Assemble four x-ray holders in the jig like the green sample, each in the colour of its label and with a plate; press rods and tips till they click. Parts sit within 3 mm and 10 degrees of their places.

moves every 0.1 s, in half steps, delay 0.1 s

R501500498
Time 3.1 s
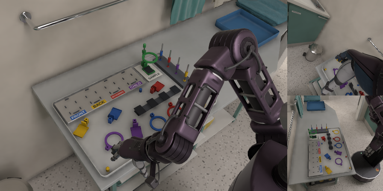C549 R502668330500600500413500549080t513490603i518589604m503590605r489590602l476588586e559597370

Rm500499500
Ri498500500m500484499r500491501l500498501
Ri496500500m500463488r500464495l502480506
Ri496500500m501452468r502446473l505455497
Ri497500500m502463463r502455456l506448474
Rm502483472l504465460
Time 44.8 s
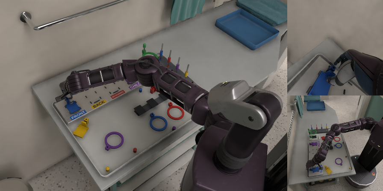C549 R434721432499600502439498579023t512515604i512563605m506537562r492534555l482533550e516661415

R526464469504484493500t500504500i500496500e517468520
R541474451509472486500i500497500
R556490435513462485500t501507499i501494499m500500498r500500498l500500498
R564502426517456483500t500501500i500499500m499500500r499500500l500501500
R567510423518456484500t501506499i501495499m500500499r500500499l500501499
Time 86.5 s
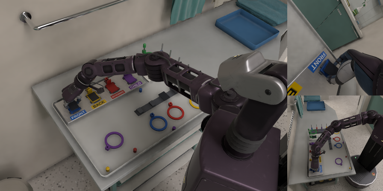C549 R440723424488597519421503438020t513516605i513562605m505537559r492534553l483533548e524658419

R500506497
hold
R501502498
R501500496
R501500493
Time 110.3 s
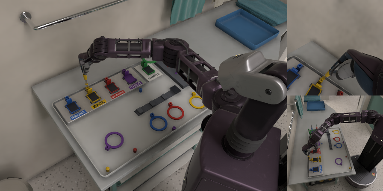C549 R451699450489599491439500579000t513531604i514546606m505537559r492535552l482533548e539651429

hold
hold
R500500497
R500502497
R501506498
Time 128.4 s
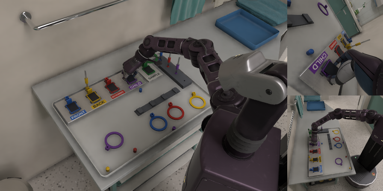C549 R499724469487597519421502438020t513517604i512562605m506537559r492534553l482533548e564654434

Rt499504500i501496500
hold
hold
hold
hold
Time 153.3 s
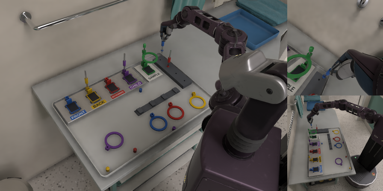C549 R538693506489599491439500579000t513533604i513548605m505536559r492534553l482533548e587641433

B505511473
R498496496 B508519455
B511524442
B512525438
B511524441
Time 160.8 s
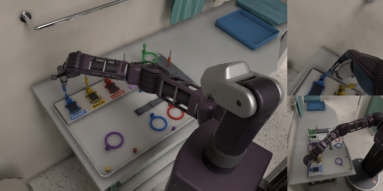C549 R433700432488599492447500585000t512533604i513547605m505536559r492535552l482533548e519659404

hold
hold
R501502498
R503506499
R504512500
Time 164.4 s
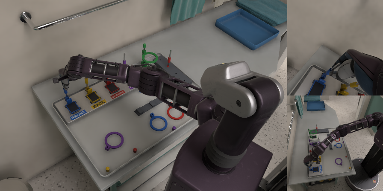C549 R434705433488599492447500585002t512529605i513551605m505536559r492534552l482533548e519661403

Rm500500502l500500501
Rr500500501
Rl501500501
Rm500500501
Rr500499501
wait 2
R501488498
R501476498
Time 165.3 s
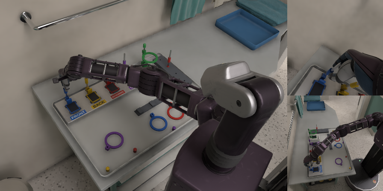C549 R434705433488599492447500585010t512523604i513555605m505536562r492534556l482533550e518661403

R502458496
R503444497
R510438502e507468519
R522444510
R548462524500498500500
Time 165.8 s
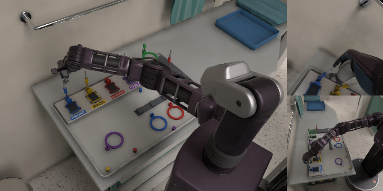C549 R435692433488599493447500585010t512523604i513555605m505536562r492533556l482533550e520656405

R575478539
R596492551500498500500
R605498555500496500500
R607500556
R607500556e600494531
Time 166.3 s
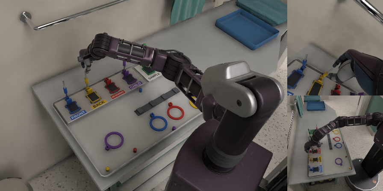C549 R457689446488599493445500584010t512523604i513555605m505536562r492533556l482533550e539656416

R605500555498496499500
R607500556
R608498558500496500500
R607498556
R607500556501498498500
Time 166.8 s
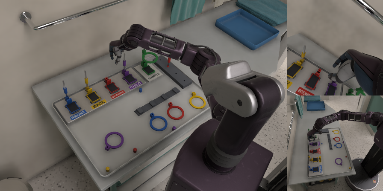C549 R485689461488599492443500582010t512523604i513555605m505536562r492533556l482533550e565654422

R607500556501498498500
R607500556500498500500
R608500558500498500500
R608502558500496500500
R607504556
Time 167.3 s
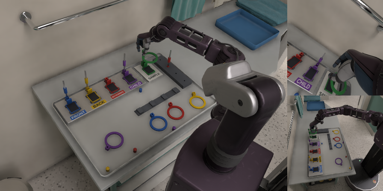C549 R513689477489599492441500581010t512523604i513555605m505536562r492533556l482533550e584650421

R607510556500498500500
R605514555500498500500
R596520551
R579522543501498498500
R554522527
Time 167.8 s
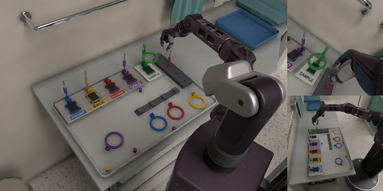C549 R540693491488599491439500579010t512523604i513555605m505536562r492533556l482533550e592648419

R529518513501498498500
R512508503
hold
R499498497
hold
R499500497
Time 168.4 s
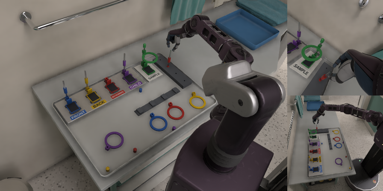C549 R546696494489599491438500579010t512523604i513555605m505536562r492533556l482533550e591650419

R499506497
R499516497
R501530498
R501542498500502500500
R501544498
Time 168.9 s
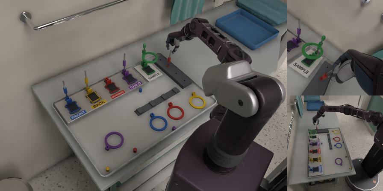C549 R546701495489599491438500579010t512523604i513555605m505536562r492533556l482533550e590651419

R499538497e488512501
R499526497
R499514497
hold
hold
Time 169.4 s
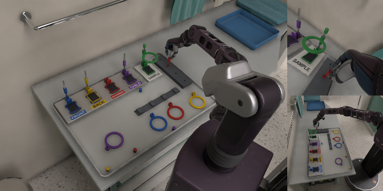C549 R546709495489599491439500579010t512523604i513555605m505536562r492533556l482533550e588654419

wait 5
Rt501505500i500496500
hold
Rt500505500i500496500
Rt500504500i500495500
Rt500504500
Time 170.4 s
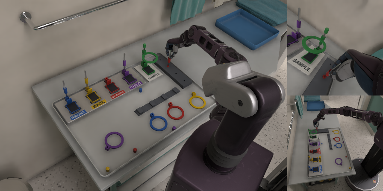C549 R546709495489599491439500579004t513527604i513552605m505536562r492533556l482533550e588655419

Rt500504500i501495500
Rt500504500i501495500
Rt500505500i501495500
Rt500501499i500498499
Rt500503499i500497499m500500499r500500499l500500499
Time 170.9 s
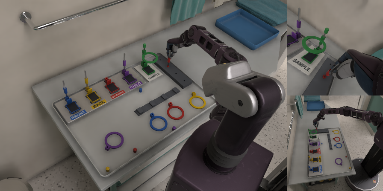C549 R546709495489599491439500579000t513532605i514546606m505536562r492533556l482533550e588655419

Rm500500498r500500498
Rt500505499i500496499l500500498
Ri501496499m500500498r500500498
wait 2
R499488497
R498478495
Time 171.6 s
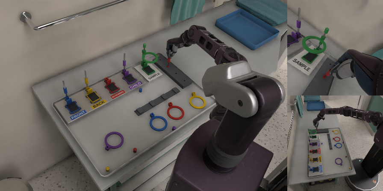C549 R546709495489599491439500579000t512532605i514546606m506536560r492533553l482533548e588655419

R498462495
R495448491
R483448475
R470458455
R451470434
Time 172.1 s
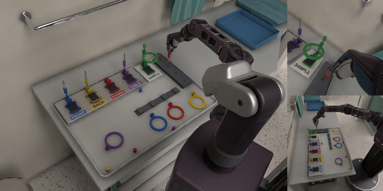C549 R545699493489599491439500579000t512532605i514546606m506536560r492533553l482533548e592650418

R436480420
R422484416
R417484422
R407484433
R400486445t502504499m500500499r500501499
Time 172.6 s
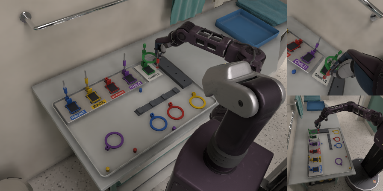C549 R528694474489599492439500579000t512532605i514546606m506536560r492533553l482533548e599646416

R394486458499498502500
R391488470e420526521
R388492480
R387496488
R387504492500502500500
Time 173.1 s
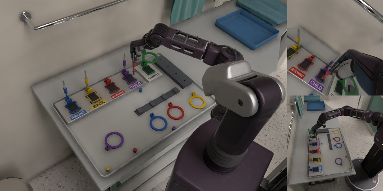C549 R503691464489599491438500579000t513532605i514546606m506536559r492534552l482533548e581653421

R392510496500504500500
R407518497502506501500
R427522497502508501500
R457520498
R484518497502504501500
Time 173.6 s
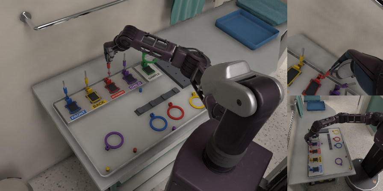C549 R474694463488599491442501581000t513532605i514546606m506536559r492534552l482533548e555657420

R497510497
R499504497
hold
R501498498501500498500
hold
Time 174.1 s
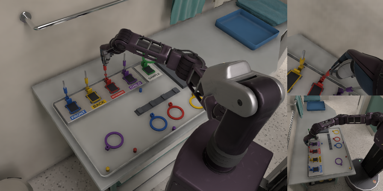C549 R472697463488599492443500582000t513532605i514546606m506536559r492534552l482533548e552659419

hold
hold
hold
R502500501
R502504505500498500500
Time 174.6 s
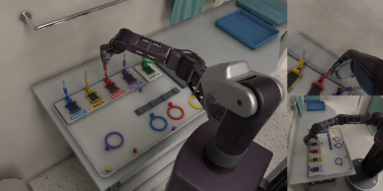C549 R472697463489599492443500582000t513532605i514546606m506536559r492534552l482533548e552659419

R502508505
R501508503502498501500
R503504499
R501500498
R501498498
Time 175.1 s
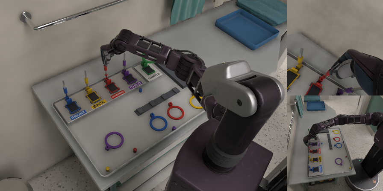C549 R472699465489599492442500581000t513532605i514546606m506536559r492534552l482533548e552659419

hold
Rt499504499
hold
R500498496500498500500
hold
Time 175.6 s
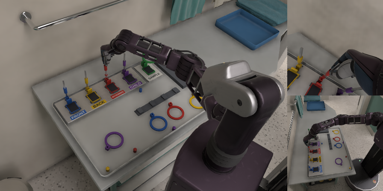C549 R472699465489599492442500581000t513532605i514546606m506536559r492534552l482533548e552659419

hold
R499500497t501504499
hold
R499502497
R500506496
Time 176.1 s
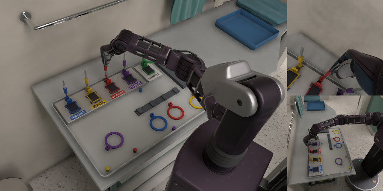C549 R472699465489599492441500581000t512532605i514546606m506536559r492534552l482533548e552659419

R502508496
R501506498
hold
R499504497498500499500
hold
